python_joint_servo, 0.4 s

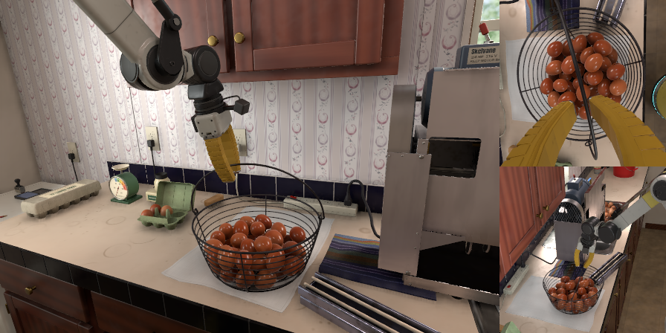R joints -28 36 138 -2 75 65, 583 277 271, 25 9 -97, -58 -79 -22, 20. Torso joints 386. Camera 393 -382 492, 32 90 -28, 94 -35 -5
arm.servo_j([-0.481, 0.623, 2.402, -0.039, 1.310, 1.137])
arm.gripper.move(0.020)
torso.move(0.386)

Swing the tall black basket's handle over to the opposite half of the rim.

arm.servo_j([-0.351, 0.688, 2.610, 0.116, 1.391, 1.122])
arm.gripper.move(0.019)
